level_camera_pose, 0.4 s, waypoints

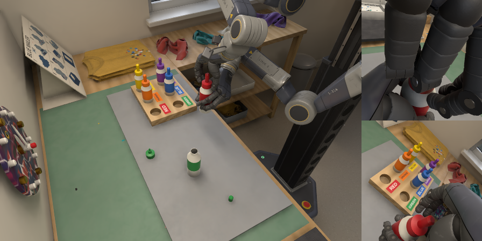R 79 472 635, 1 100 -1, -58 1 81, 44, tips 15 16 125, 24 75 125, 6 75 126, -10 40 66, -21 39 59. L 60 550 628, -74 65 -19, -25 0 97, 17, tips 16 -28 124, 24 -57 125, 7 -63 125, -11 -44 55, -22 -42 51. Base. Camera 731, -1 71 70, 100 1 0
R520618409501600499442501581044t500500500i500500500m500500500r500500500l500500500 L515638407426565481475500597017t500500500i500500500m500500500r500500500l500500500 B500500500

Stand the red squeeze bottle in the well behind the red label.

R520618409501600499439501579031t500505500i500497500m500496500r501500500l500500501 L515638407426565483477500597002t498491498i499503499m499505498l501500500
